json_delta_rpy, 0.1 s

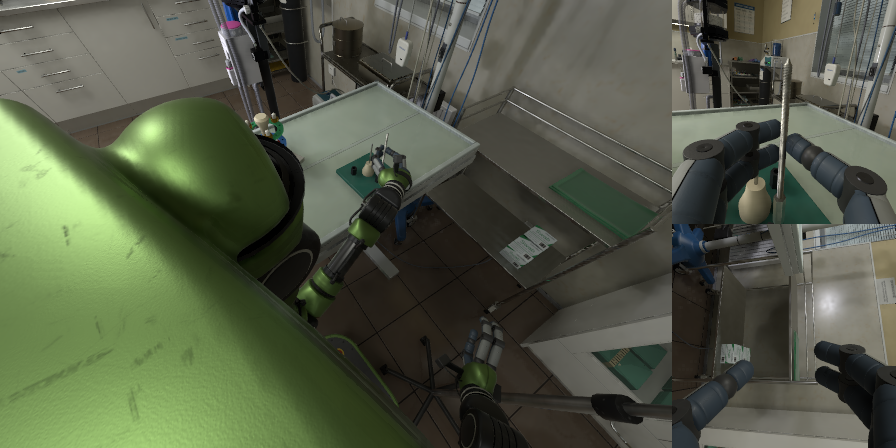R 408 -72 27, 90 40 -17, 16 7 99, 49, tips 0 -34 145, 12 33 146, -12 33 146. L 551 423 152, 52 85 0, 85 -52 0, 1, tips 0 9 145, 12 -10 147, -12 -9 147. Base. Head 52 57. Camera 75 56 642, 34 43 -83, 79 -62 0

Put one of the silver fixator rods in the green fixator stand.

{"left": {"position": {"x": 0.3, "y": 0.1, "z": -2.4}, "grip": 0.00}}
